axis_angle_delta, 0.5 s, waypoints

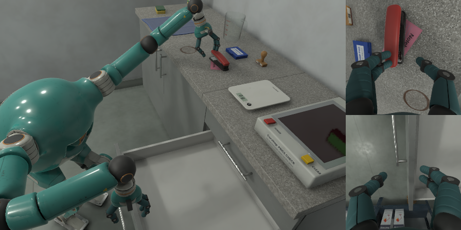R 564 -225 153, 0 0 -100, 71 71 0, 70, tips 0 -45 146, 12 43 147, -12 43 147. L 532 628 341, 38 11 -92, -62 -70 -34, 52, tips 0 36 145, 12 -34 146, -12 -32 147. Camera 840 -555 927, -30 70 -65, 91 41 3

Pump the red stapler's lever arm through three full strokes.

right position: 0.0 0.0 0.0; rotation: -0.09 -0.35 0.93 0.5; gripper: 7.0; thumb: 0.0 0.0 0.0; index: 0.0 -0.1 0.0; middle: 0.0 0.0 0.0
left position: -0.1 0.3 -3.3; rotation: -0.79 0.59 -0.14 0.3; gripper: 5.4; thumb: 0.0 0.0 0.0; index: 0.0 0.0 0.0; middle: 0.0 -0.4 0.0
